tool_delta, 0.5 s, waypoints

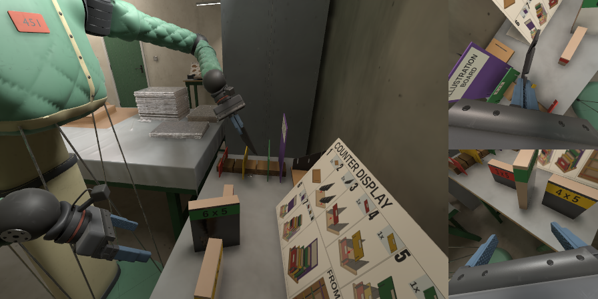R -216 392 340, 62 71 33, 57 -12 -81, 110. L 55 281 724, 46 81 -37, -89 40 -23, 3. Base. Camera 500, -2 44 90, 100 4 0

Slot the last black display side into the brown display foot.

R500500500 L585407569508485441497
